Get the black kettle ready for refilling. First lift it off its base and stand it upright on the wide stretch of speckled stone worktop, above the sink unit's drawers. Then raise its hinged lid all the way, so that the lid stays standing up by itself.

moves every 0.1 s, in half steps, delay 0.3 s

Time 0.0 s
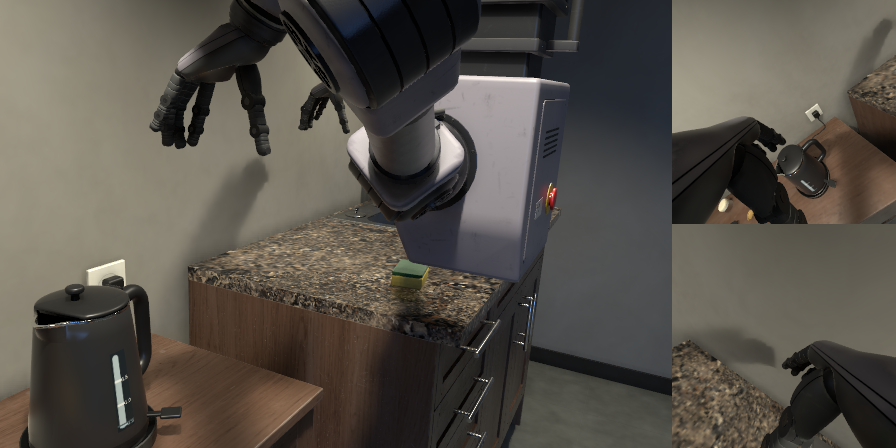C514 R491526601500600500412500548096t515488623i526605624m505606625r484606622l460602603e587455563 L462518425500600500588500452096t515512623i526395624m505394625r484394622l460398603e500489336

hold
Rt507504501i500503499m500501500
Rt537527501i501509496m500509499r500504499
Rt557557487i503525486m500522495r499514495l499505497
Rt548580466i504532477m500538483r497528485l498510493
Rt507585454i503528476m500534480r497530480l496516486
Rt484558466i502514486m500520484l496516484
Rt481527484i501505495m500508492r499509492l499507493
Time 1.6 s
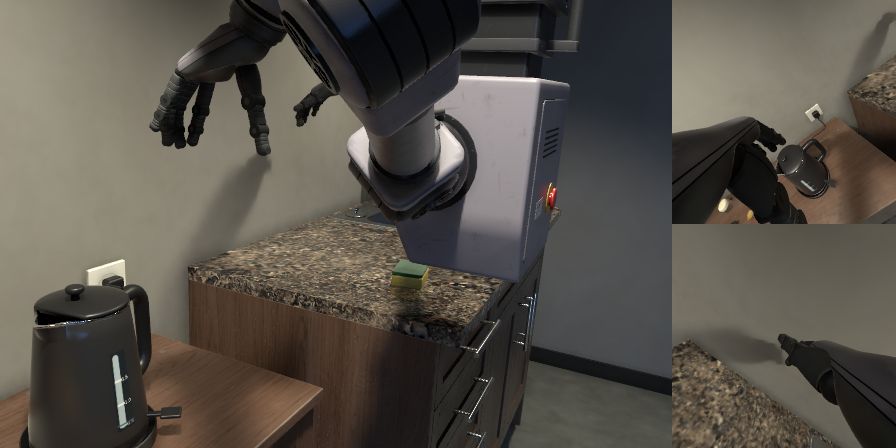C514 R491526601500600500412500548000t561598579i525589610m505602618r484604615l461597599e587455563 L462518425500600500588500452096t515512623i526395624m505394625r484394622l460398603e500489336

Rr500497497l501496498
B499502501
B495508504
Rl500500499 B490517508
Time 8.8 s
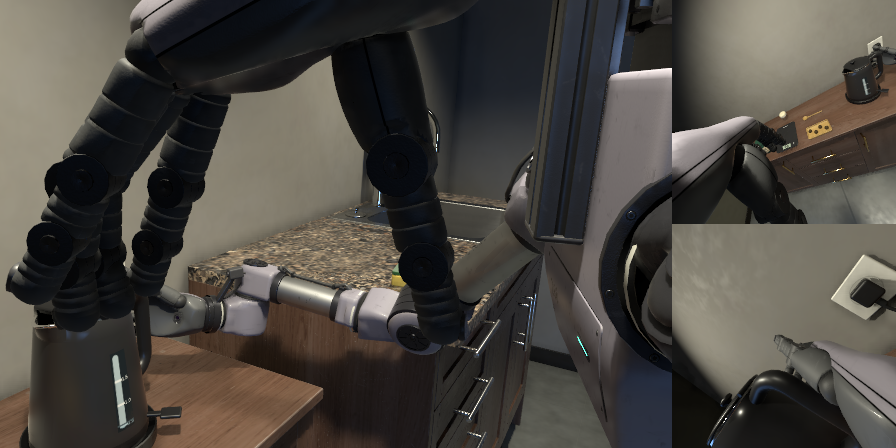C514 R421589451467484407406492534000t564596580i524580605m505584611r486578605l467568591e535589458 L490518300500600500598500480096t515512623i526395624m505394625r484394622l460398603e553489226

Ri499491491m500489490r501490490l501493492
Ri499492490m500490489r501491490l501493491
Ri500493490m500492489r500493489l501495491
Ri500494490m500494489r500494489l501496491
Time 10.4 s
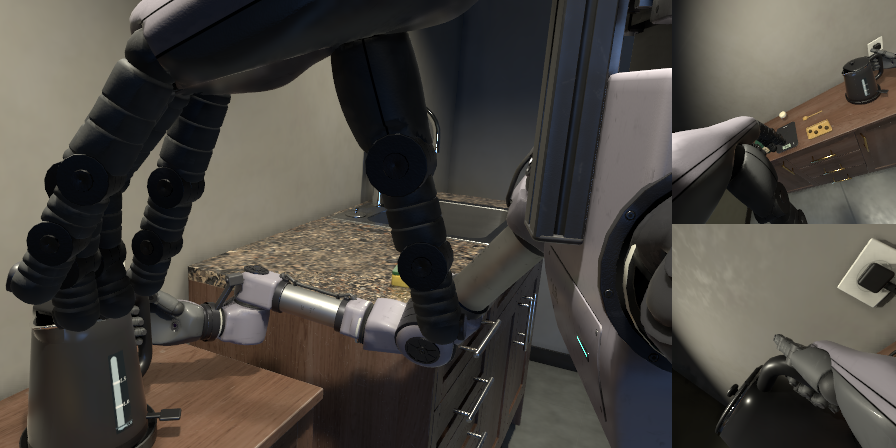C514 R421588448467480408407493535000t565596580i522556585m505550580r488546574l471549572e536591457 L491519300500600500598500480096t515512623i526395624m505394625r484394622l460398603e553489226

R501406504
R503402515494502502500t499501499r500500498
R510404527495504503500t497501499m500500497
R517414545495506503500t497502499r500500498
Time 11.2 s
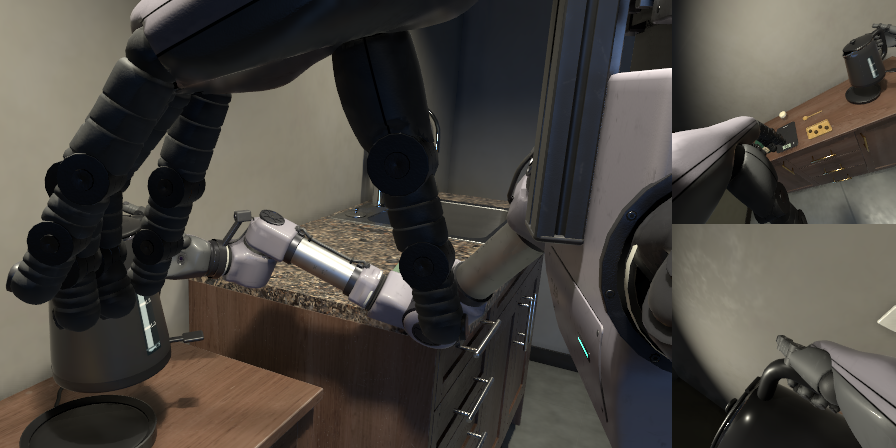C514 R424557455464479409408491538000t561598579i522555587m505549580r488545574l471549572e542584469 L491518299500600500598500480096t515512623i526395624m505394625r484394622l460398603e553489226

R533478582494506502500t498501500
R530486570495506503500r500500498
R521488551m500500497
R510492527
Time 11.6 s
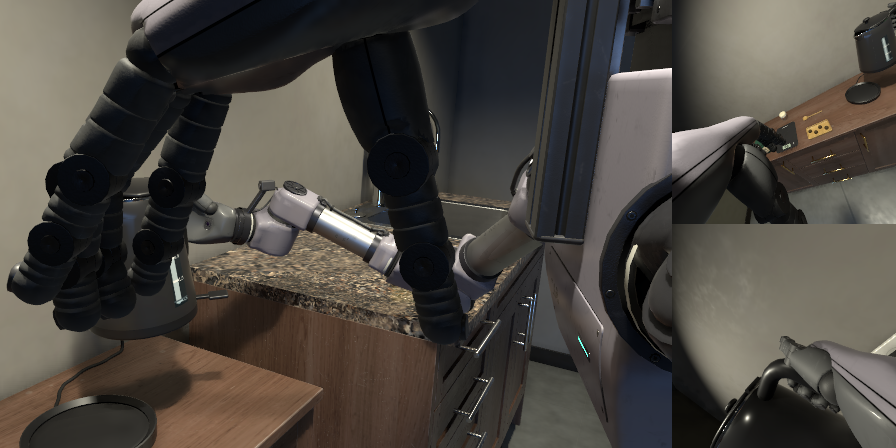C514 R432549473460478411410491543000t555600578i522555587m505548580r488544573l471549572e551574481 L491518300500600500598500480096t515512623i526395624m505394625r484394622l460398603e553489226

hold
hold
R497494500491500501500
hold
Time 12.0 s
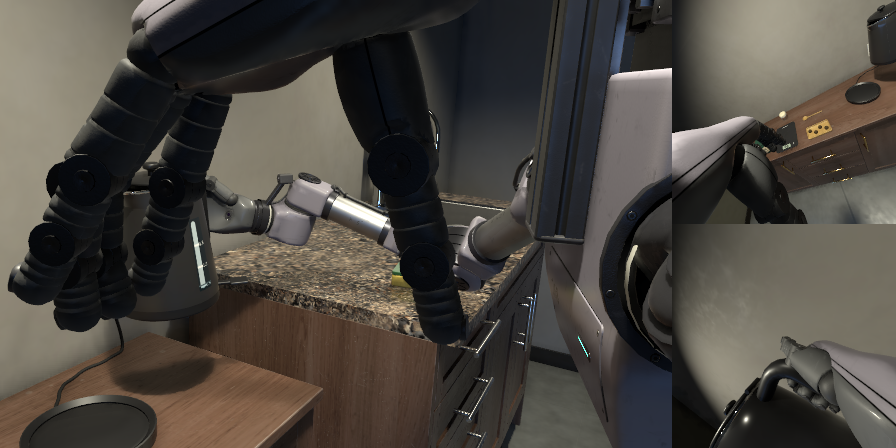C514 R436548482458479412411490545000t555600578i522555587m505548580r489544573l471549572e553570485 L491518300500600500598500480096t515512623i526395624m505394625r484394622l460398603e553489226

R497494500492500503500r500500498
Ri500500495
hold
R498494501493500500500
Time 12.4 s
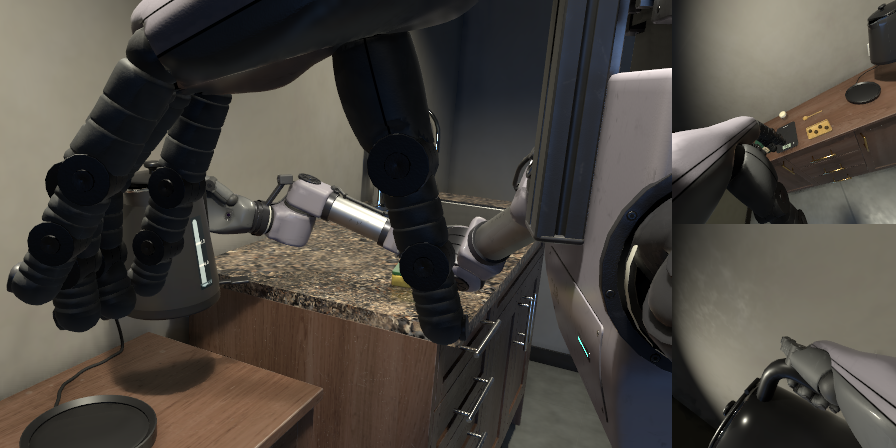C514 R436548482458477412411491545000t555600578i522555587m505548580r489544573l471549572e553570484 L491518300500600500598500480096t515512623i526395624m505394625r484394622l460398603e553489226

Rm500500496
Ri500500495 B501496497
R497492500r500500498 B502486489
B504474478
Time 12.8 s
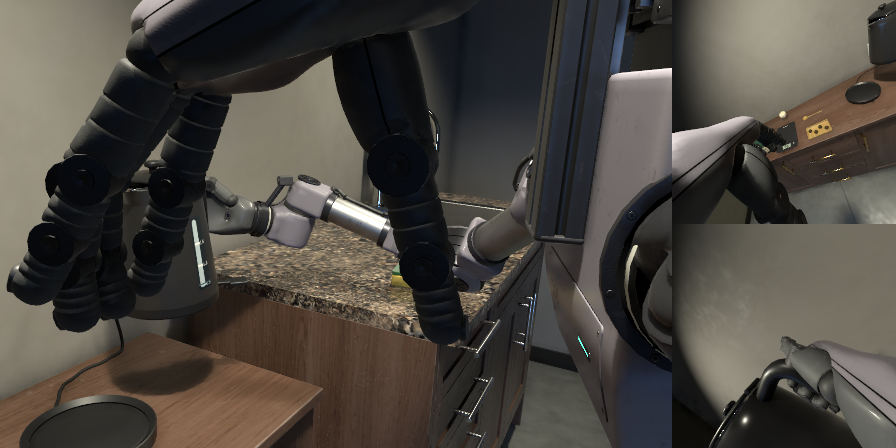C514 R436548482458476413411491545000t555600578i522555587m505548580r489543573l471549572e554570484 L491518300500600500598500480096t515512623i526395624m505394625r484394622l460398603e553489226

Ri500500495 B505461468
B506452461
B506443454
B507438450
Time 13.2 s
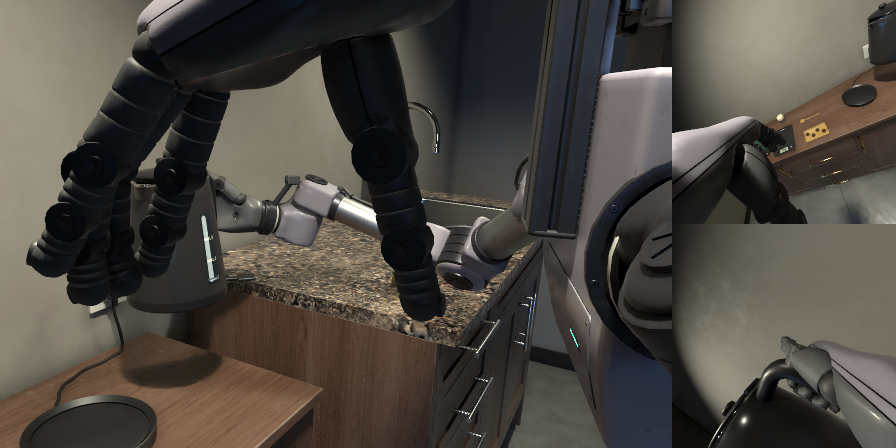C514 R441548494454475415413491549000t555600578i522554587m505547580r489543573l471549572e561571495 L489518310500600500597500476096t515512623i526395624m505394625r484394622l460398603e546489236

B507434447
B507433446
Rr500500498 B507437448
B507441451
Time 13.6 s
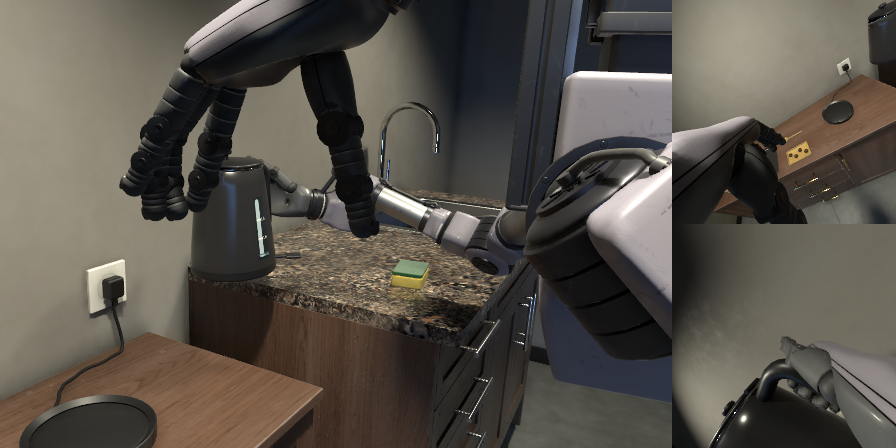C514 R464548534443476422421491561000t555600578i522554587m505547580r489543573l471549572e584570520 L486518345500600500593500463096t515512623i526395624m505394625r484394622l460398603e532489266

B506448457
B505457465
R496496498494500502500i500500495 B504469474
Rr500500498 B503482484
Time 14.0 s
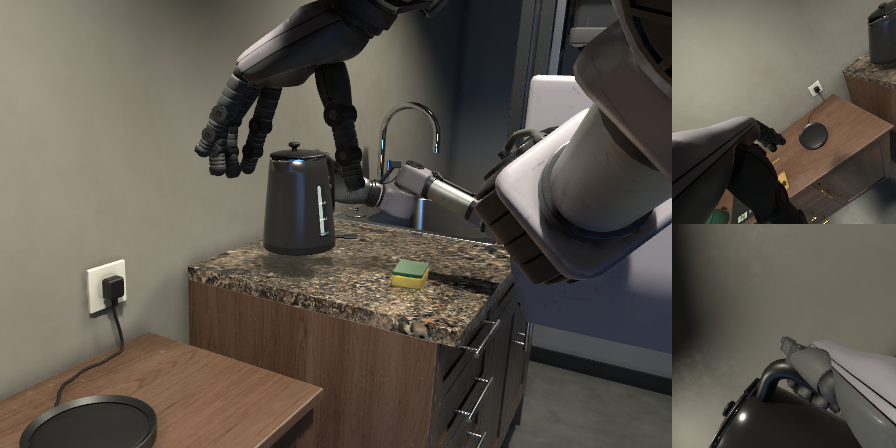C514 R495548574432476431431491572000t555600578i522554587m505547579r489543572l471549572e610570541 L488518384500600500586500449096t515512623i526395624m505394625r484394622l460398603e523488297

R495494496 B501493494
hold
Ri500500495r500500498
hold
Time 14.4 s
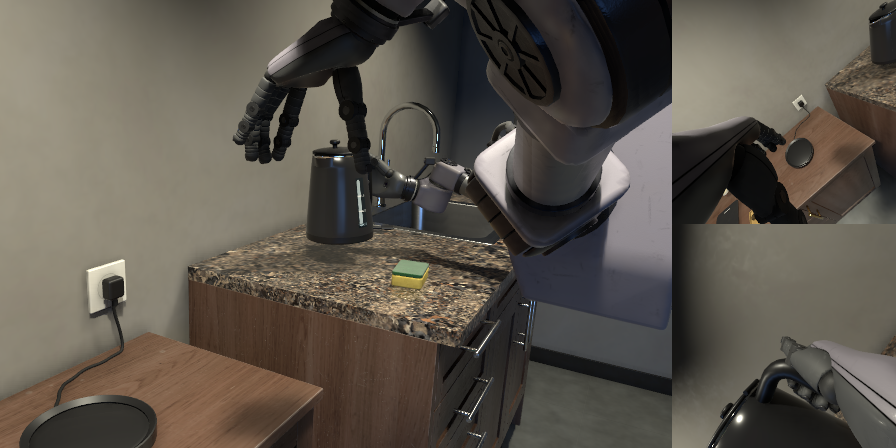C514 R511548591427476436436491576000t555600578i522554587m505547579r489543572l471549572e621570547 L491519402500600500583500444096t515512623i526395624m505394625r484394622l460398603e520488309

hold
hold
R500494503
R508496519495502503500
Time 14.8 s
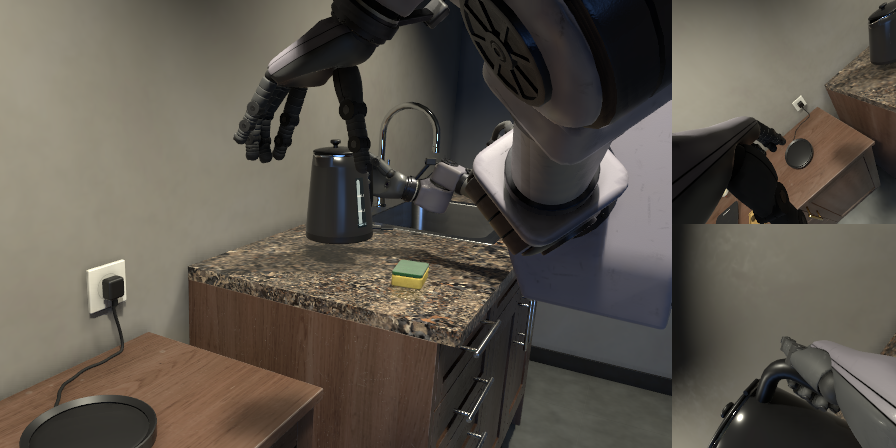C514 R510548590427476436436491576000t555600578i522554587m505547579r489542572l471549572e620570547 L491518401500600500583500444096t515512623i526395624m505394625r484394622l460398603e520489309

R515500536
R522516548497504502500
R521530551497506502500
R515542536495506503500
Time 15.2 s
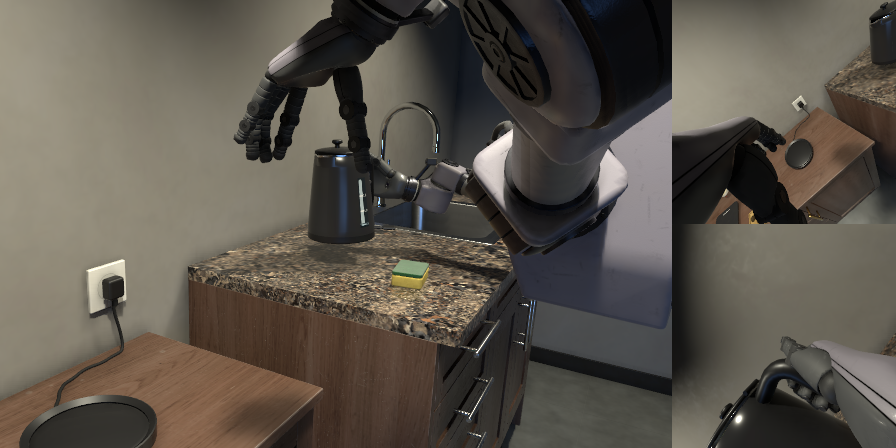C514 R512548592427475437436491577000t555600578i522554586m505547579r489542572l471549572e620570548 L491518401500600500583500444096t515512623i526395624m505394625r484394622l460398603e520489309

R506540515i500500495
R499534506
R498528501
R498520501
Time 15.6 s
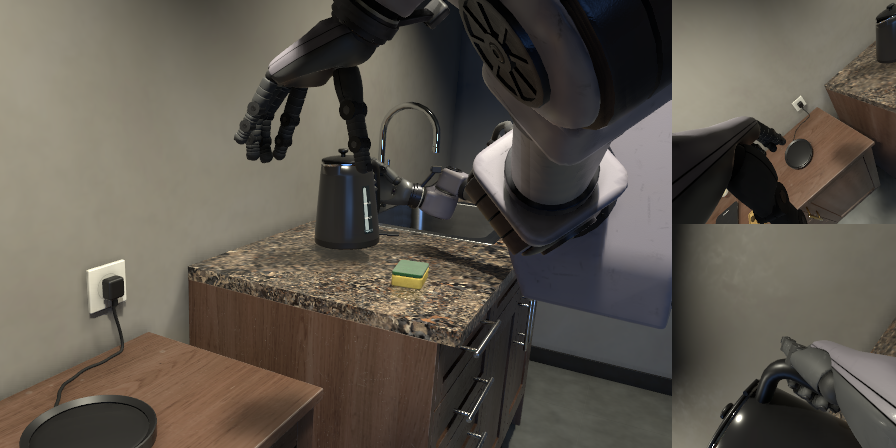C514 R516556601425476439439491579000t555600578i522553586m505547579r489542572l471549572e618570548 L491518401500600500583500444096t515512623i526395624m505394625r484394622l460398603e520489309

R498514501
R497506502r500500498
Ri500500496m500501497
hold
